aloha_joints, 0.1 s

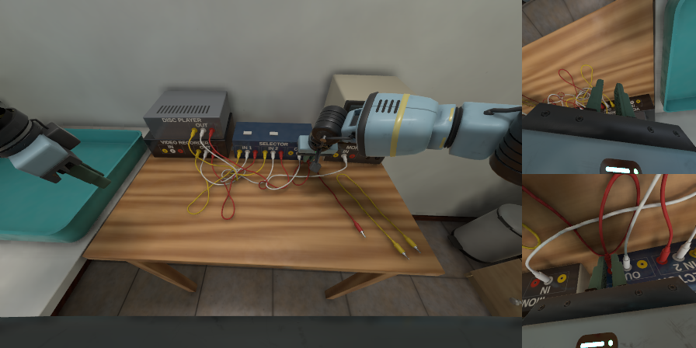R joints 126 28 -115 84 -103 58 -115, 656 -171 47, 40 -1 -92, 4 100 1, 11. L joints 127 77 -81 124 98 -89 13, 431 336 204, 20 -15 -97, 57 82 0, 21. Torso joints 381. Base. Head 0 49. Camera 202 0 480, 66 0 -75, 0 -100 0
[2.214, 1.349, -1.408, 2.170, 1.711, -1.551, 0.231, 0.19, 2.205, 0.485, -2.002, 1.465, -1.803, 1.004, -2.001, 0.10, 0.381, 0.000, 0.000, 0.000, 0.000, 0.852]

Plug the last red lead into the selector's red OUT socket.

[2.213, 1.347, -1.409, 2.169, 1.710, -1.551, 0.230, 0.19, 2.197, 0.476, -1.997, 1.433, -1.794, 1.000, -2.025, 0.00, 0.381, 0.000, 0.000, 0.000, -0.001, 0.851]
